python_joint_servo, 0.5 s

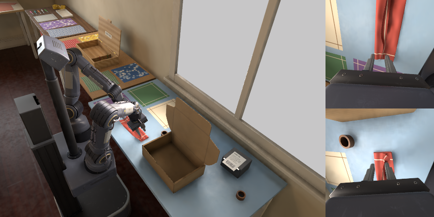R joints -10 4 13 129 -35 45 132, 355 -151 51, 27 1 -96, -96 -4 -27, 30. L joints -38 18 6 121 -37 50 -20, 345 35 51, 27 1 -96, -96 -4 -27, 30. Torso joints 344. Base. Camera -163 -1043 1070, 47 62 -63, 81 -58 3
right.servo_j([-0.169, 0.071, 0.233, 2.245, -0.618, 0.793, 2.309])
right.gripper.move(0.030)
left.servo_j([-0.669, 0.319, 0.098, 2.116, -0.647, 0.869, -0.348])
left.gripper.move(0.030)
torso.move(0.344)
base.move(0.000, 0.000, 0.000)

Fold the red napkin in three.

right.servo_j([-0.143, 0.193, 0.227, 2.063, -0.473, 1.004, 2.160])
left.servo_j([-0.548, 0.385, 0.128, 1.958, -0.442, 1.017, -0.594])
